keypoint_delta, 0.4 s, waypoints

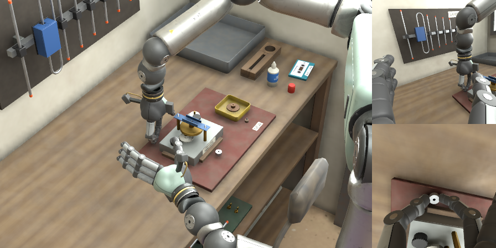R -105 1217 1359, 0 100 0, 27 0 96, 12, tips 0 -16 145, 23 102 130, 0 15 146, -23 102 130. L -98 1025 1098, -51 -14 85, 81 24 53, 126, tips 0 76 145, 23 -74 147, 0 -74 147, -23 -74 147. Base. Camera 1249, -1 65 76, 100 1 0

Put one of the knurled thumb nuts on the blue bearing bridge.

R507463501505501512496501489t500510495i500489509m500484493r500490509 L500500500500500500500500500 B500500500
